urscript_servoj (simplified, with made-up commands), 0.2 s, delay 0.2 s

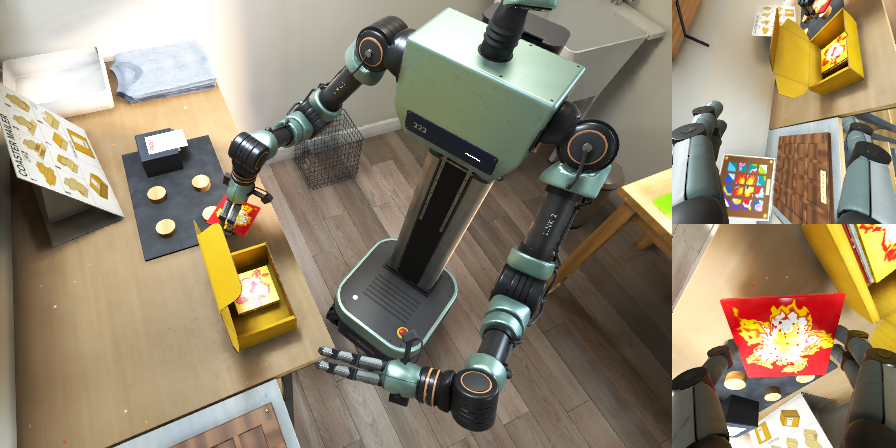R joints 4 30 115 21 -108 -12, 455 -383 108, 18 -17 -97, 93 36 11, 102, tips 0 -59 146, 12 60 147, -12 60 147. L joints 32 10 82 75 -85 -40, 626 96 262, 27 -90 -34, -47 19 -87, 126, tips 0 75 145, 12 -74 147, -12 -74 146. Torso joints 746. Base. Camera 853 191 1028, -49 -31 -82, -62 78 7
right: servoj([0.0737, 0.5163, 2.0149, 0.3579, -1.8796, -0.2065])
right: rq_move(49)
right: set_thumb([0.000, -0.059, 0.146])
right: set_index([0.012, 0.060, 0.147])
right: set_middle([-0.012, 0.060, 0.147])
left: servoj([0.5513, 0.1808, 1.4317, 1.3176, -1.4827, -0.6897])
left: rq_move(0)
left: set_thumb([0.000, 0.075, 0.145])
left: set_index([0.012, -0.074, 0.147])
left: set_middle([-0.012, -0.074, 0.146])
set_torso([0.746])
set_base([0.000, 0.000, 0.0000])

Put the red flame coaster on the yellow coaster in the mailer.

right: servoj([0.2530, 0.0739, 1.9193, -0.0444, -1.9489, -0.8402])
right: rq_move(78)
right: set_thumb([0.000, -0.036, 0.146])
right: set_index([0.012, 0.043, 0.148])
right: set_middle([-0.012, 0.042, 0.148])
left: servoj([0.5504, 0.1810, 1.4325, 1.3186, -1.4822, -0.6899])
left: rq_move(1)
left: set_thumb([0.000, 0.075, 0.146])
left: set_middle([-0.012, -0.074, 0.147])
set_base([0.000, 0.000, -0.0002])
